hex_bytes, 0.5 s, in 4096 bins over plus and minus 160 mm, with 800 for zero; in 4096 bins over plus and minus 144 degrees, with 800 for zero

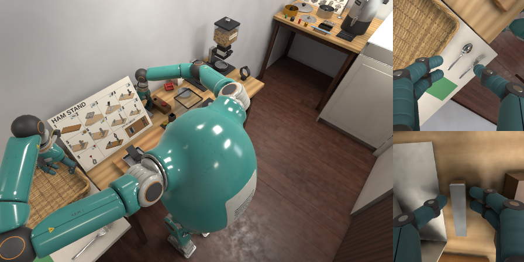R -266 1038 970, -8 99 -8, 67 11 73, 32, tips 0 -25 146, 12 24 146, -12 24 146. L -433 756 408, 0 100 1, 100 0 -10, 44, tips 0 31 146, 12 -30 147, -12 -30 147. Base. Camera 1059, 3 79 62, 100 -4 0

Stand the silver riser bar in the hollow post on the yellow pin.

800800800800800800D628008577FC8007B78018007B7801800800800800800800A6D800800800800800800800800800800800800
